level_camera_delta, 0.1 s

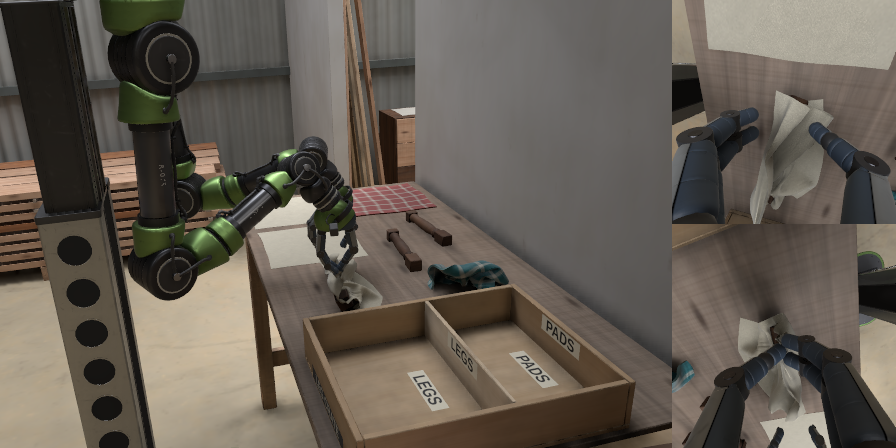R -21 569 1262, 1 100 0, -100 1 -7, 0, tips 0 -6 146, 12 6 147, -12 6 147. L -41 599 1477, -16 99 -4, 95 17 25, 55, tips 0 36 145, 12 -36 146, -12 -35 147. Base. Camera 685, -2 35 94, 100 4 0

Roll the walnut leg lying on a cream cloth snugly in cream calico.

R504494499500500500500t500508496i500494497m500494497 L500500500500500500501t500500500i500500500m500500500
